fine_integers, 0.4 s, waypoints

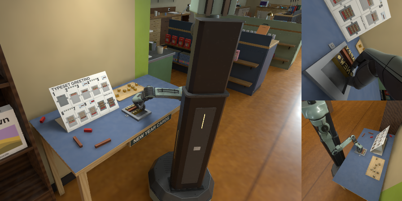R 137 361 32, 32 -26 -91, 70 71 4, 14, tips 20 34 149, 21 78 151, 8 54 76, -13 52 67. Base. Camera -1082 460 835, 85 -12 -51, -11 -99 4
13738,36133,3241,10438,25253,-1671,1355,2018,3379,14879,2093,7846,15054,807,5442,7584,-1340,5212,6693,0,0,0

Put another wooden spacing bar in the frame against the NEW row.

13717,36071,5280,10438,25253,-1672,1814,2026,2938,14879,2010,8192,15052,807,5197,8704,-1334,4988,7538,-23,-6,-2
